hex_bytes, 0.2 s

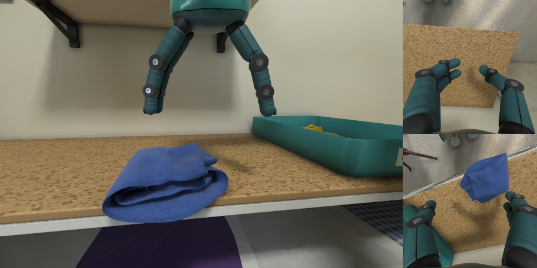R 8 5 231, -1 100 0, -99 -1 14, 126, tips 0 -73 146, 12 72 147, -12 73 147. L -433 -18 205, 0 100 -1, -99 0 -15, 34, tips 0 26 145, 12 -25 146, -12 -25 147. Base. Camera 897, 0 19 98, 100 0 0

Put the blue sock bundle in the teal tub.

80683C8167FF7FC9B7000800800800800800800800800800800800800800800800BAB800800800800800800800800800800800800
